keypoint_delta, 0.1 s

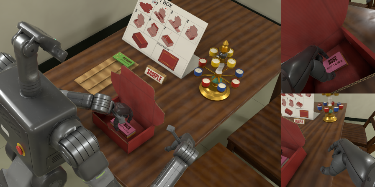R 198 1395 1068, -44 81 39, 71 4 71, 38, tips 16 10 124, 15 84 125, 7 44 74, -10 41 66, -22 39 60. L -10 1436 1198, 0 100 0, -73 0 -68, 34, tips 15 -13 124, 15 -78 125, 6 -45 63, -10 -42 56, -22 -42 51. Base. Camera 1468, 3 72 69, 100 -5 0

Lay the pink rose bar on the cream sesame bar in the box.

R500500500497500497503500503t500500500i500500500m500500500r500500500l500500500 L500500500497500497504500504t500503500i500495500m500501505r500501503l501501503 B500500500
